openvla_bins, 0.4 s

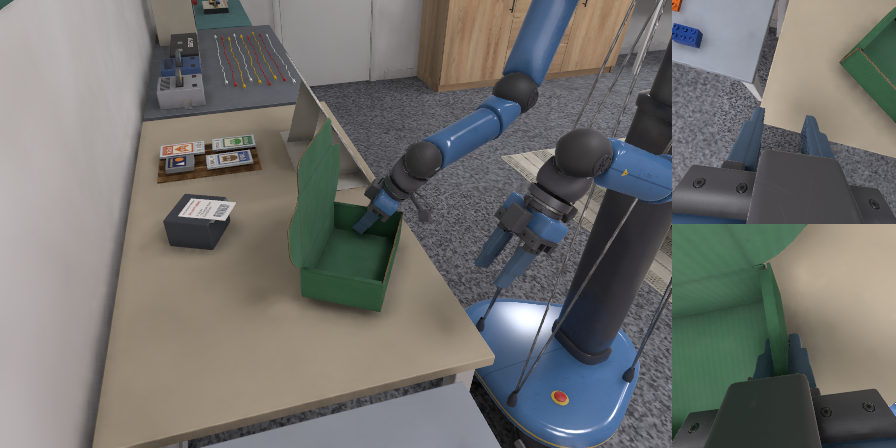R 58 0 1102, -54 59 60, 26 -56 79, 13. L 261 76 778, -46 81 37, -35 -55 76, 42. Base. Camera 1492, -1 -81 -58

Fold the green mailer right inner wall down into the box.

128 128 128 128 128 128 11 128 128 128 128 128 128 115 155 47 160
